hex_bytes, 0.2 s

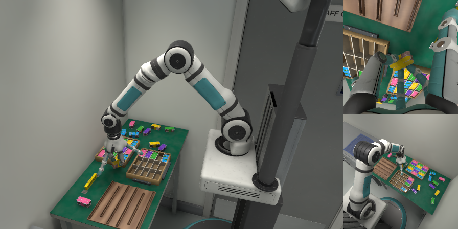R -222 841 968, 5 100 5, -60 -1 80, 28, tips 0 -21 147, 110 -36 132, 13 19 146, -13 18 147, -110 -36 131. Base. Camera 917, 2 51 86, 100 -4 0

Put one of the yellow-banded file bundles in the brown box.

6DA7BF7E17EE7F369BD87800800800800800800800800800800800800800800800800800800
